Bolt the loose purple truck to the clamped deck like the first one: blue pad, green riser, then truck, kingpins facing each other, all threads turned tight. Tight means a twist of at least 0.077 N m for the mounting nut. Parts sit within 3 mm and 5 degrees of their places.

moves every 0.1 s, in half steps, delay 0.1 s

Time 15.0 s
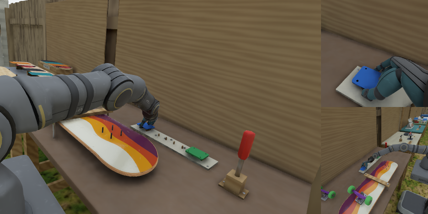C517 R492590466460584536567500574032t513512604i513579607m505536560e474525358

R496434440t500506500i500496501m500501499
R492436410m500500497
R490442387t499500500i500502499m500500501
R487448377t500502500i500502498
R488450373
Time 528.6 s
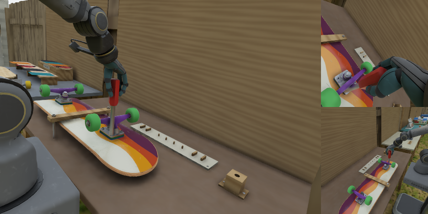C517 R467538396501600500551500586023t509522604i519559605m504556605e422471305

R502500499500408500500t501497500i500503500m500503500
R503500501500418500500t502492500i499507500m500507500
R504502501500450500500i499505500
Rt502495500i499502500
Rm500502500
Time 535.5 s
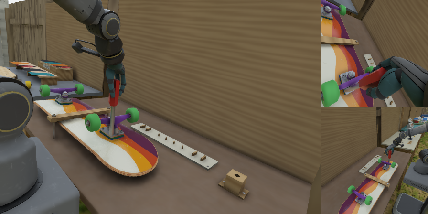C517 R467538396499600500520500598029t506518604i518560605m504559605e432470303

Rt504499500m500502500
hold
Ri499500500
hold
hold
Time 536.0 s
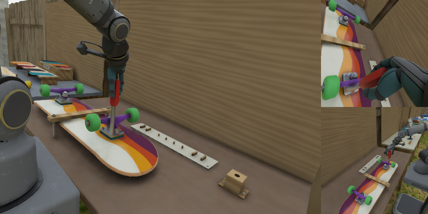C517 R468538397500600501504500600038t512514604i518565605m503564605e436471303

Rt501506500i500494500m500495500
Rt501510500i500490500m500490500
R503500501498502501500t501507500i500496500m500498500
Rt500499500i500499500m500499500
R503498501t500502500i500497500m500499500
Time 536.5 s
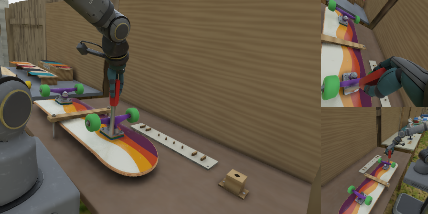C517 R468538397499600500505500600026t513520604i518559605m503559605e436470303

R502496499500502500500t501513497i500489498m500494499
R502494499500508500500t502524492i500483494m500491497
R500496500500514500500t503527490i499482493m500491497
R501498502500530500500t503527490i499481493m500491497
R501498502500546500500
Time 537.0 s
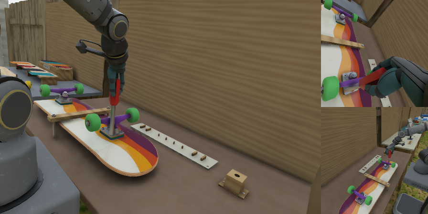C517 R468538397499600500510500599020t512523604i518556605m503555604e435470303

R503498501500562500500
R502498499500568500500t505525490m501494498
R502498499500556500500t506523492i498483494
R502500499500534500500t508521493i497485495m501495498
Rt510519494i497487496
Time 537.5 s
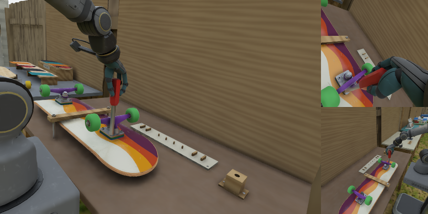C517 R468538397500600500549500587019t507523603i520555605m503555604e425470304

Rt512516495i497489496m500495498
Rt513515496i498490497m500496499
Rt513514496
Rt509510498i499493498m500497499
R503502501500500500500t502503500i500498500m500499500
R503504501500498500500t499500500i500501500m500501500
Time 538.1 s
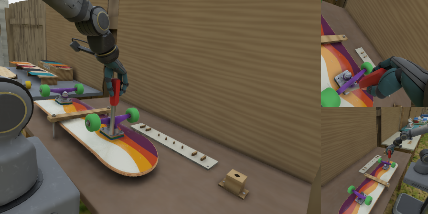C517 R468538397500600500552500586020t507523603i519556605m503555605e424470305

R502504499500490500500t499499500m500502500
R502504499500472500500t500499500i500502500m500503500
R502502499500436500500t501498500i500502500m500503500
R503500501500408500500t502493500i500506500m500506500
R504500501500420500500t504493500i499507500m500507500
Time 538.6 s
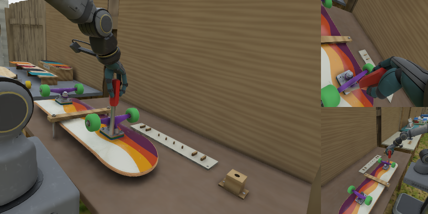C517 R467538397500600500538500593025t506520604i519558605m503558605e428470304

Rt505495501i499505500
hold
R500498500500496500500
Rt502500500
R503500501
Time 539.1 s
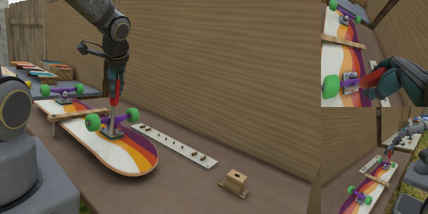C517 R468538397500600500503500600038t511514605i518565605m503565605e436470303

hold
hold
R502500499t500506500i500494500m500495501
R502500499500502500500t500510500i500490500m500490501
Rt500507499i500496499m501498500
R502500499500504500500t500501500i500498500m501498500
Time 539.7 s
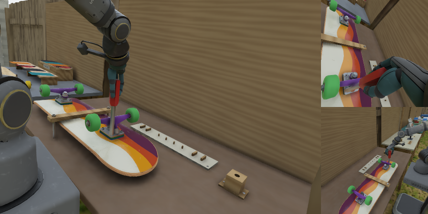C517 R468538397500600500504500600026t513520605i518558606m503558606e436470303

R502496499m500498500
R502494499500504500500t501511497i499491498m500494498
R503494501500506500500t502523493i499484495m500491497
R503496501500516500500t503529489i499481493m500490496
R503498501500534500500t503527490
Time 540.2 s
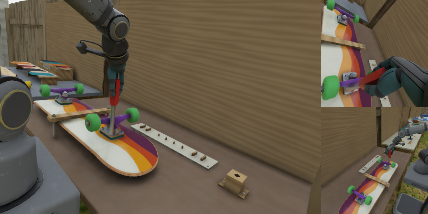C517 R468538397500600500507500600021t512522604i518557605m503556605e436470303

R500500500500552500500t503527489i499481493m501491497
R502500499502564499500
R502500499500566500500t505525490m501492497
R503500501500548500500t508524491i499483494
Rt510522492i500485495m500492497
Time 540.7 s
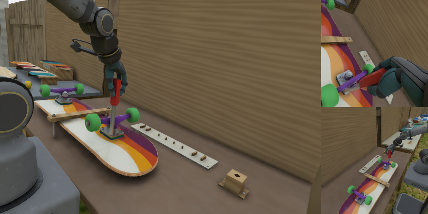C517 R468538397500600500544500590019t506523603i518555605m504556605e427470304

Rt512520494i500488497m500493498
Rt513517495i499489497m500494498
Rt513515496i498490497m500495498
Rt513513497i498491498m500496499
R502500499t506507499i499496499m500498500
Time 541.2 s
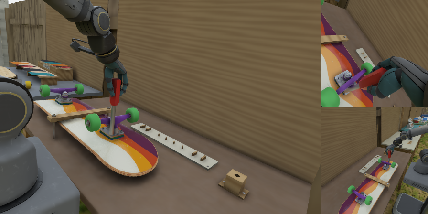C517 R468538397500600500550500587019t507523604i520555605m503555605e424470305

R502504499500500500500t499500500i500499500m500501500
R502504499500494500500t498500500i500500499m500502500
R502504499500486500500t499499500i500501500m500502500
R502502499500462500500t501498500i500502500m500503500
R503500501500424500500t501498500i500503500m500503500
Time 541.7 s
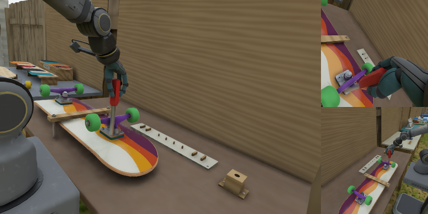C517 R468538397500600500545500589023t506521604i520558605m503556605e425470304

R503500501500410500500t503492500i499508500m500508500
R504502501500432500500t504493500i499506500
Rt504495500i498504500
Rt503498500
Rt502500500
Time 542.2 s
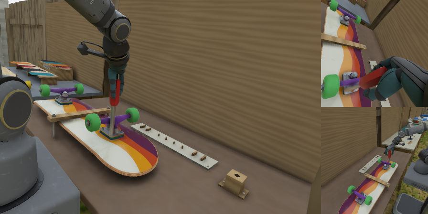C517 R468538397500600500502500600038t510514604i518565605m503565605e436470303

hold
Rt502504500i500495500m500495500
Rt501506501i501497501m500497501
Rt501506501i501497501m500497501
Rt501506501i500497501m500497501
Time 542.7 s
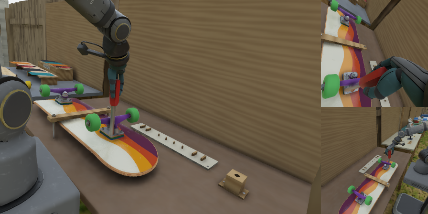C517 R468538397500600500502500600031t513518604i518562606m503562606e436470303

Rt501508500m500497501
Rt501508500i500496500m500496501
Rt501510499i500495500m500495500
Rt501511498i500494499m500494499
Rt501511498
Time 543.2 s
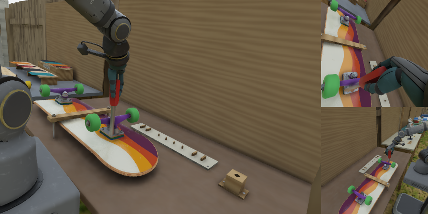C517 R468538397500600500502500600022t514524606i519560607m503558607e436470303

Rt500511498
Rm500497499
Rt499511497
hold
hold
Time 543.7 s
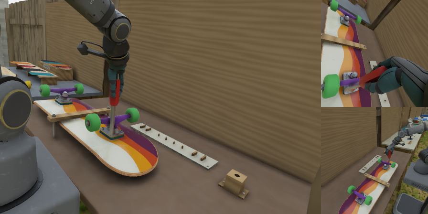C517 R468538396500600500502500600021t513525606i519561607m503557607e436470303

R501488502
R501472502
R503446501
R502428499500498500500
R499422503500484500500
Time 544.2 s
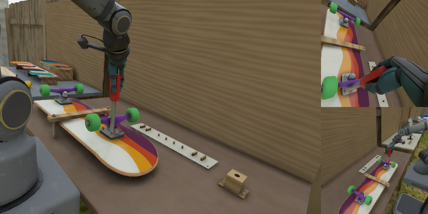C517 R468533397500600500502500600021t512526605i519561607m502558607e436471302

R494428506501468502500
R490452514501446502500
R487474517501432502500
R486492520501424502500e537490553
R486496520501420502500
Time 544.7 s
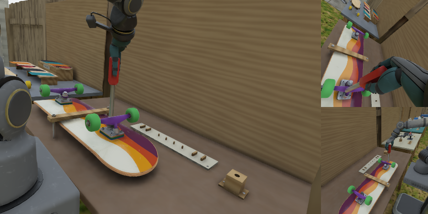C517 R466522399500600500471500596021t512526605i519561607m502558607e439470305

R485498518500420500500
R485498518500420500500
R483498519501420502500
R484498520501420502500
R484498520501420502500
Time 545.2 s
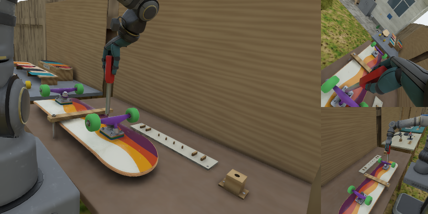C517 R462521402499600499423499563021t512526605i519561607m502558607e441468323

R484498520500422500500
R486498515501430502500
R489500512501440502500
R494500506501462502500
hold
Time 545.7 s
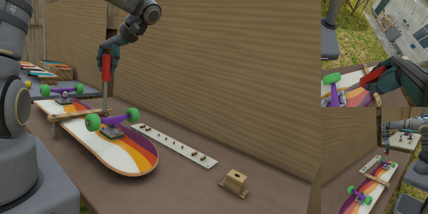C517 R459521406499600499401499516021t512526605i519561607m502558607e434471347

R500498500500494500500
hold
hold
hold
R501516497500508500500
R503536497500514500500
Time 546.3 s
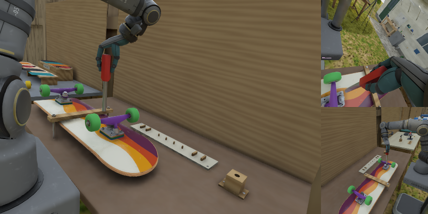C517 R458521407499600499401499511021t512526605i519561607m502558607e433472349

R503560497500516500500
R503570497500512500500
R502566499e492506513
R502552499
R502530499
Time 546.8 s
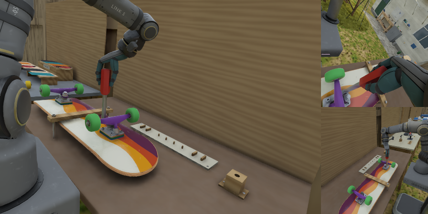C517 R459534406498600499402499520021t512526605i519561607m502558607e433472349

hold
hold
hold
R499500498
hold
R499502498
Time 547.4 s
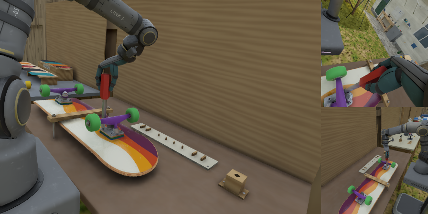C517 R459536406499600499402499520021t512526605i519561607m502558607e432473350

R502502499
R502504499500506500500
R502504499500512500500
R502504499500520500500
R502506499500526500500
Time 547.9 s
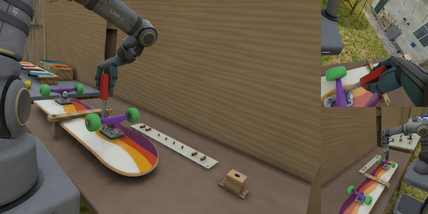C517 R458537406499600499403499522021t511526605i519561607m502558607e432472349

R502506499500528500500
R504506499500528500500
hold
R502506499500510500500
hold
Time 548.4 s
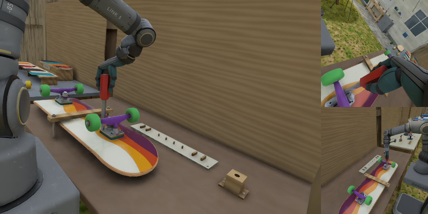C517 R458537406498600500408499540020t511526605i519561607m502558607e433470344

hold
hold
R504506499498516501500
R504506499498532501500
R503504497500544500500
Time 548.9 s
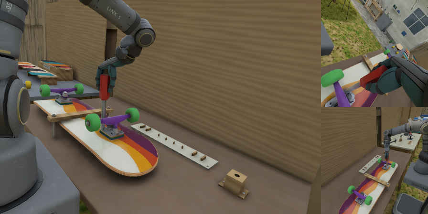C517 R458538406498600500409499543020t511526605i519561607m502558607e433470343

R503504497500546500500
R501504497499548498500
R501504497499546498500
R502504499500532500500
hold
